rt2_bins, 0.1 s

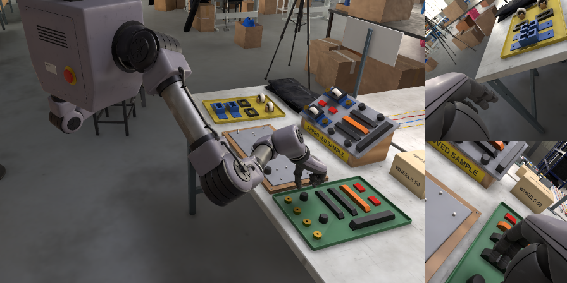R 396 -520 67, 0 0 -100, 86 -51 0, 36, tips 15 21 124, 23 72 125, 5 72 125, -11 40 66, -27 38 59. L 440 300 131, 0 0 -100, -100 0 0, 96, tips 15 12 123, 26 -105 124, 5 -106 125, -16 -106 122, -40 -102 103. Base. Camera -547 -845 773, 69 52 -50, 61 -79 2

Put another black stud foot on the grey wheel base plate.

0 128 128 124 128 128 128 161 128 128 128 128 128 128 128 128 128 128 128 128 128 128 128 128 128 128 128 128 128 0 128 128 128 128 128 128 128 128 128 128 128 128 128 128 128 128 128 128
